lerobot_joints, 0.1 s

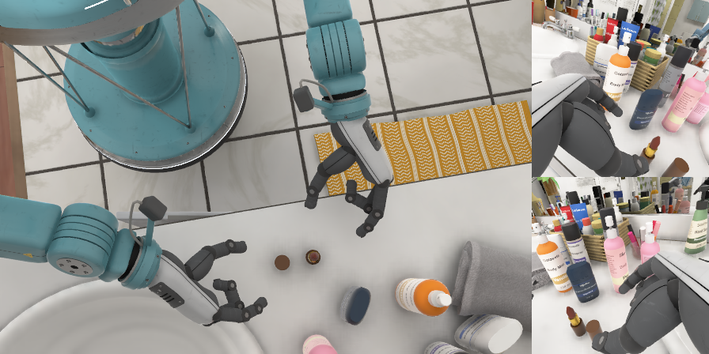R joints 70 7 -84 77 34 -29 93, 544 177 101, -13 75 -64, 98 17 0, 42, tips 15 8 124, 15 86 125, 7 44 74. L joints -10 20 11 127 15 -45 77, 485 313 93, 64 -53 -56, -64 -77 0, 42, tips 15 -8 124, 15 -86 126, 6 -44 74. Torso joints 242. Camera 547 215 863, -17 1 -99, 19 98 -2
{"right_j1.pos": 70.1, "right_j2.pos": 6.7, "right_j3.pos": -84.0, "right_j4.pos": 76.5, "right_j5.pos": 34.4, "right_j6.pos": -29.0, "right_j7.pos": 93.1, "right_grip.pos": 44, "right_thumb_x.pos": 15.0, "right_thumb_y.pos": 7.9, "right_thumb_z.pos": 124.2, "right_index_x.pos": 14.6, "right_index_y.pos": 85.6, "right_index_z.pos": 124.9, "right_middle_x.pos": 6.5, "right_middle_y.pos": 43.9, "right_middle_z.pos": 73.9, "left_j1.pos": -9.8, "left_j2.pos": 20.4, "left_j3.pos": 10.6, "left_j4.pos": 126.9, "left_j5.pos": 15.4, "left_j6.pos": -44.7, "left_j7.pos": 76.9, "left_grip.pos": 44, "left_thumb_x.pos": 15.1, "left_thumb_y.pos": -7.5, "left_thumb_z.pos": 124.2, "left_index_x.pos": 15.2, "left_index_y.pos": -85.8, "left_index_z.pos": 125.7, "left_middle_x.pos": 6.4, "left_middle_y.pos": -43.7, "left_middle_z.pos": 74.0, "t1.pos": 242.5}

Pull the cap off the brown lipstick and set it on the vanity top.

{"right_j1.pos": 70.8, "right_j2.pos": 7.4, "right_j3.pos": -83.8, "right_j4.pos": 77.7, "right_j5.pos": 35.4, "right_j6.pos": -29.7, "right_j7.pos": 92.9, "right_grip.pos": 44, "right_thumb_x.pos": 15.1, "right_thumb_y.pos": 7.6, "right_thumb_z.pos": 124.2, "right_index_x.pos": 14.7, "right_index_y.pos": 85.8, "right_index_z.pos": 124.9, "right_middle_x.pos": 6.5, "right_middle_y.pos": 43.9, "right_middle_z.pos": 74.1, "left_j1.pos": -10.0, "left_j2.pos": 20.9, "left_j3.pos": 11.3, "left_j4.pos": 128.2, "left_j5.pos": 16.1, "left_j6.pos": -45.8, "left_j7.pos": 77.2, "left_grip.pos": 44, "left_thumb_x.pos": 15.4, "left_thumb_y.pos": -8.2, "left_thumb_z.pos": 125.0, "left_index_x.pos": 15.3, "left_index_y.pos": -86.1, "left_index_z.pos": 125.7, "left_middle_x.pos": 6.5, "left_middle_y.pos": -43.5, "left_middle_z.pos": 73.3, "t1.pos": 242.4}
